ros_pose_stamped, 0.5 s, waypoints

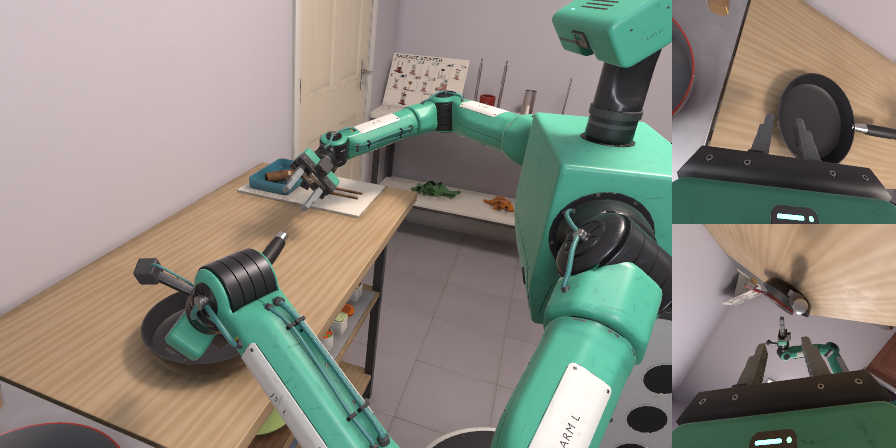R 608 -114 141, 16 96 -24, -71 -6 -70, 48. L 636 357 113, 58 -34 -74, -15 -94 31, 28. Base. Camera 313 868 588, 18 -88 -45, -97 -23 5
right_pose: {position: {x: 0.6079, y: -0.1142, z: 0.1415}, orientation: {x: -0.705, y: 0.352, z: 0.181, w: 0.588}}
right_gripper: {position: 0.0477}
left_pose: {position: {x: 0.6358, y: 0.3570, z: 0.1130}, orientation: {x: 0.933, y: -0.024, z: 0.314, w: 0.174}}
left_gripper: {position: 0.0280}
base: {forward: 0.0000, left: 0.0000, turn_left: 0.000}

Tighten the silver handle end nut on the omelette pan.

right_pose: {position: {x: 0.6082, y: -0.1165, z: 0.1454}, orientation: {x: -0.706, y: 0.351, z: 0.182, w: 0.588}}
left_pose: {position: {x: 0.6345, y: 0.3572, z: 0.1167}, orientation: {x: 0.933, y: -0.024, z: 0.313, w: 0.174}}
base: {forward: 0.0001, left: 0.0001, turn_left: 0.000}
